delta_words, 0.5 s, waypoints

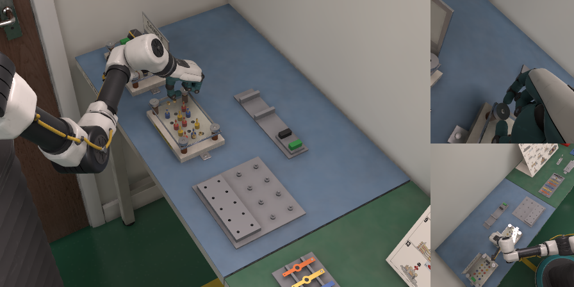R -85 1100 1185, -1 100 0, 85 0 52, 14, tips 14 28 106, 17 68 107, 6 45 63, -10 43 56, -22 42 51. Base. Camera 1145, 0 74 68, 100 1 0

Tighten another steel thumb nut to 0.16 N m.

R left 1 up 13 near 1 tipaway 0 open 5t503495501i500503501m500499510r500497508l501498506 B500500500
